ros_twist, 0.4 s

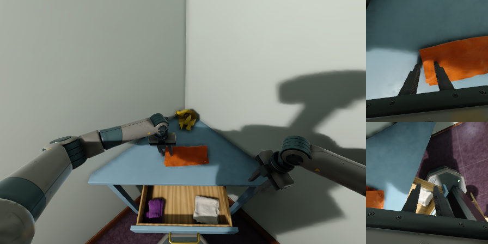R 367 -301 932, -4 13 -99, -97 -24 0, 35. L 578 91 820, -1 -6 -100, -2 -100 6, 39. Base. Head 0 49. Camera 134 -2 1596, 66 0 -75, 0 -100 0

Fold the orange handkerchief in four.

right_twist: {linear: {x: 0.000, y: 0.000, z: 0.000}, angular: {x: 0.00, y: 0.00, z: 0.00}}
right_gripper: {position: 0.035}
left_twist: {linear: {x: -0.001, y: 0.000, z: -0.010}, angular: {x: 0.00, y: 0.00, z: 0.00}}
left_gripper: {position: 0.039}
cmd_vel: {linear: {x: 0.000, y: 0.000}, angular: {z: 0.000}}
head: {pan: 0.00, tilt: 0.00}
